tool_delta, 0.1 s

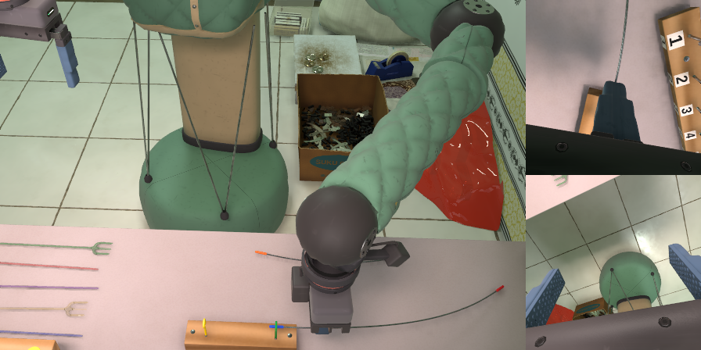R -343 476 701, 0 100 0, -98 0 21, 110. L 81 676 395, 0 100 0, 0 0 -100, 0. Camera 742, 0 70 71, 100 0 0

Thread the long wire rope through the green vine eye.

R500500500500500500500 L494500500500500500501
